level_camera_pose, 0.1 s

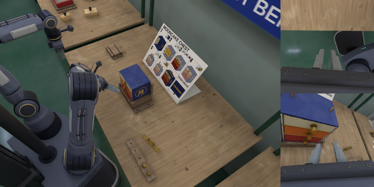R -122 840 609, 83 56 -6, 34 -57 -75, 32. L -421 763 786, 0 100 0, 43 0 -90, 16. Base. Camera 1023, 0 82 57, 100 0 0
R470710402583556494534443425032 L395691446500600500543500410016 B500500500

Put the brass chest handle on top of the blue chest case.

R474711396576563487526452416032 L395691447500600500543500410016
